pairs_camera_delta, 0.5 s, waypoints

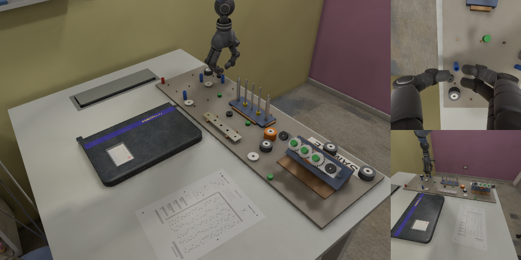R 119 -260 1261, 4 77 63, -83 38 -41, 20, tips 0 -22 158, 15 20 160, -15 20 160. Base. Camera 705, -7 -76 -65

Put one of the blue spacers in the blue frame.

position x=+4 y=+35 z=+29 rotation rx=+0.2 ry=+0.0 rz=-0.1 grip=+1 thumb thumb_x=+0 thumb_y=+0 thumb_z=+0 index index_x=+0 index_y=+0 index_z=+0 middle middle_x=+0 middle_y=+0 middle_z=+1 | base forward=+0 left=+0 turn_left=+0.1
